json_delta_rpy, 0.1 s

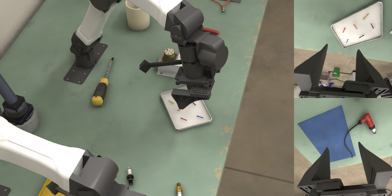R 398 -293 917, 1 2 -100, 5 100 2, 75. L 444 171 902, 18 -1 -98, -3 100 -2, 74. Camera 739 -694 1880, -29 62 -73, 93 37 -6

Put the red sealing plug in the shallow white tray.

{"done": true}
